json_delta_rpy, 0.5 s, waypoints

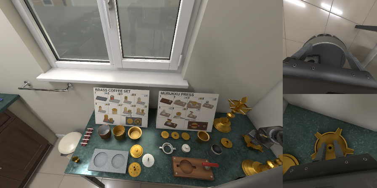R 305 -870 833, 16 -51 -85, -96 -29 0, 25. L 14 312 523, 11 -2 -99, 97 -21 11, 110. Base. Camera 130 -18 1624, 71 -16 -69, -22 -98 0

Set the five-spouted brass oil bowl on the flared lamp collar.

{"right": {"position": {"x": -1.8, "y": 5.2, "z": 30.8}, "rotation": {"roll": 0.1, "pitch": 0.1, "yaw": -0.2}, "grip": 0.00}, "base": {"forward": -0.1, "left": 0.0, "turn_left": 0.0}}
